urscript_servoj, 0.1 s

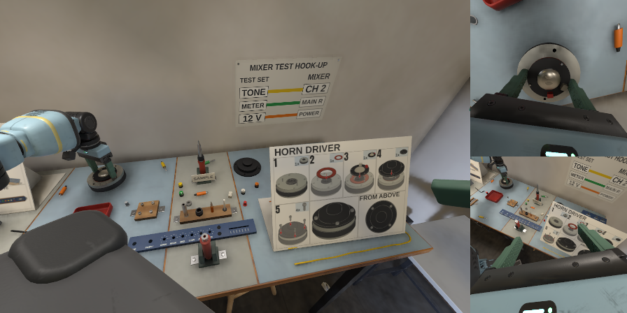R joints 108 37 -36 127 -86 88 11, 383 -76 446, 40 69 -61, 92 -29 27, 110. L joints 92 82 -84 53 95 -81 -19, 357 748 55, -6 -1 -100, -19 98 0, 80. Torso joints 452. Base. Head 30 38. Camera 161 43 539, 68 39 -62, 50 -87 0
servoj([1.8865, 0.6466, -0.6232, 2.2180, -1.5093, 1.5343, 0.1891]) # right
rq_move(0) # right
servoj([1.6000, 1.4256, -1.4713, 0.9255, 1.6552, -1.4135, -0.3231]) # left
rq_move(69) # left
set_torso([0.452])
set_base([0.000, 0.000, 0.0000])
set_head([0.5248, 0.6634])

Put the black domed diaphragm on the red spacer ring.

servoj([1.5984, 1.4258, -1.4719, 0.9262, 1.6564, -1.4111, -0.3225]) # left
rq_move(39) # left
set_base([0.000, 0.000, 0.0003])
set_head([0.5227, 0.6630])
